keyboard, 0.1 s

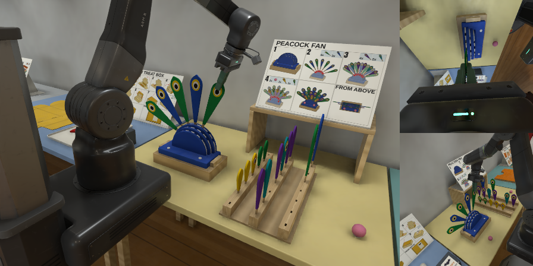R 76 221 938, -30 94 18, -51 0 -86, 3. Base. Camera 557, 1 40 92, 100 -3 0

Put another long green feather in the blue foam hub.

> f2 x3
